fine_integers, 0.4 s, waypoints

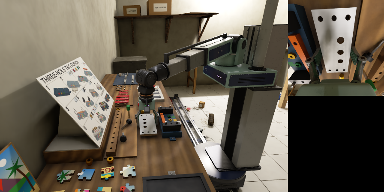R 611 386 19, 0 -1 -100, 100 -1 0, 76. Base. Camera 648 1079 443, -3 -93 -37, -100 5 -3
61120,38636,1883,22261,22128,-74,7576,0,0,0

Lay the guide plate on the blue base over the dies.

60578,38623,8521,24330,19834,-76,6484,-1,25,1
